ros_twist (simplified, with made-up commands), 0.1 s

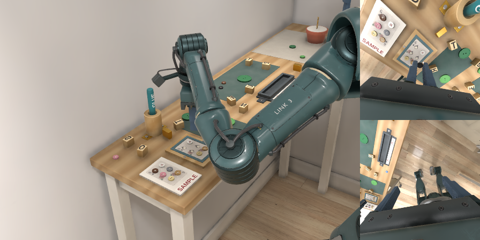R 346 63 1178, 0 0 -100, 0 -100 0, 110. L 183 538 956, 1 0 -100, 98 -19 1, 15. Base. Camera -677 561 1508, 85 1 -53, -2 -100 -6

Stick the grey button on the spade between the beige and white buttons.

right_twist: {linear: {x: 0.000, y: 0.000, z: 0.000}, angular: {x: 0.00, y: 0.00, z: 0.00}}
right_gripper: {position: 0.110}
left_twist: {linear: {x: -0.011, y: -0.006, z: -0.116}, angular: {x: 0.01, y: -0.02, z: 0.05}}
left_gripper: {position: 0.010}
cmd_vel: {linear: {x: 0.000, y: 0.000}, angular: {z: 0.00}}
